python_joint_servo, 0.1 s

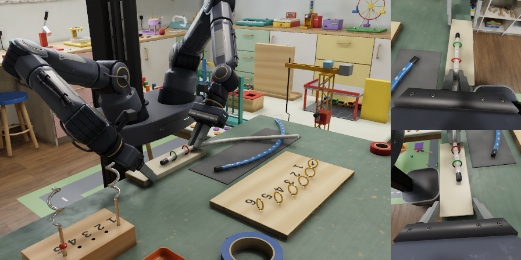R joints -103 -50 -120 81 -25 77 74, 419 -415 23, 3 63 -78, 100 -6 0, 79. L joints -34 58 0 87 41 31 86, 441 -217 38, -4 -67 -74, -100 6 0, 12. Torso joints 416. Camera 1091 -1014 485, -59 72 -37, 78 62 -3
right.servo_j([-1.799, -0.875, -2.095, 1.408, -0.429, 1.351, 1.291])
right.gripper.move(0.079)
left.servo_j([-0.585, 1.009, -0.001, 1.520, 0.716, 0.538, 1.494])
left.gripper.move(0.012)
torso.move(0.416)

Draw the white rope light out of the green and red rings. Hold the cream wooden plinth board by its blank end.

right.servo_j([-1.800, -0.876, -2.095, 1.407, -0.428, 1.352, 1.292])
right.gripper.move(0.070)
left.servo_j([-0.548, 1.008, 0.035, 1.529, 0.732, 0.531, 1.450])
left.gripper.move(0.000)
